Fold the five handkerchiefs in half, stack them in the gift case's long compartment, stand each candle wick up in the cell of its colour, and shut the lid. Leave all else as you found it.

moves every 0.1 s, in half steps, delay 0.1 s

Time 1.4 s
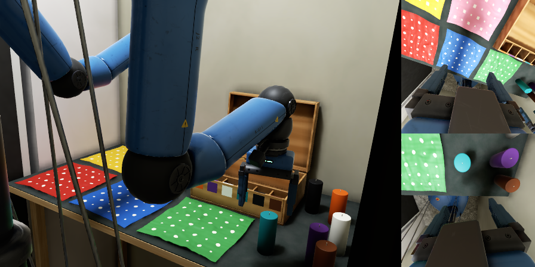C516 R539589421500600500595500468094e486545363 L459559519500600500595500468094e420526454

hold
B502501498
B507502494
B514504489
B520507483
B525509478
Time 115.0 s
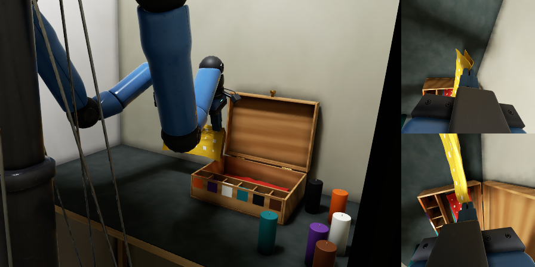C516 R520578542515595528545469584002e492560457 L477579565515595527545470584002e416558500

R498498499 B492446494
B492449494
B493452494
B494456495
B495460496
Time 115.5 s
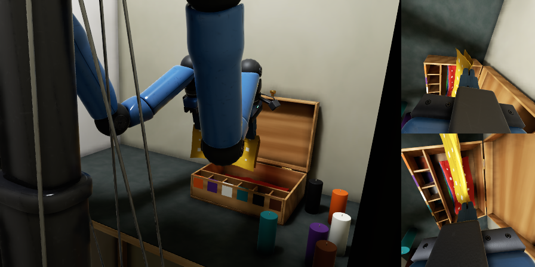C516 R547578521515595528547469583002e516560438 L505578545515595526547469583002e442558483

B496466496
B496472496
B497479497
B498486498
B499493499
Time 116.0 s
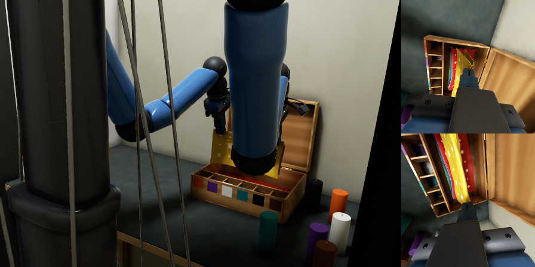C516 R563579509515595527548469582002e531560426 L521578534515595526548470582002e457558472

hold
hold
hold
hold
hold
